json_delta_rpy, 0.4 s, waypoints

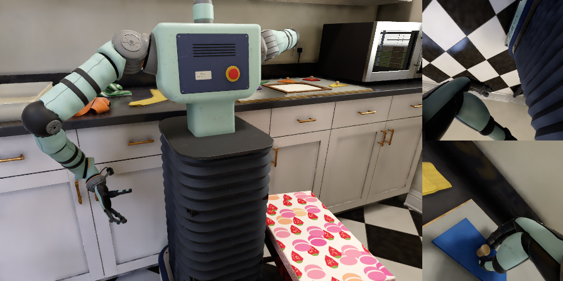R 605 -336 954, 4 0 -100, 100 -2 4, 24, tips 13 21 105, 18 57 106, 3 58 105. L -40 306 673, -58 -81 -4, 37 -31 88, 81, tips 13 10 103, 18 -89 104, 3 -89 105. Base. Camera -840 304 1201, 87 -32 -37, -35 -94 0

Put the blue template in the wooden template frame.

{"right": {"position": {"x": -0.1, "y": 0.2, "z": -8.3}, "rotation": {"roll": -0.3, "pitch": -0.3, "yaw": 0.0}, "grip": 0.12, "thumb": {"thumb_x": 0.1, "thumb_y": 6.6, "thumb_z": 0.0}, "index": {"index_x": 0.0, "index_y": -9.6, "index_z": 0.1}, "middle": {"middle_x": 0.0, "middle_y": -7.8, "middle_z": 0.0}}, "left": {"position": {"x": -0.1, "y": 0.0, "z": 0.1}}, "base": {"forward": 0.3, "left": 0.0, "turn_left": 0.0}}
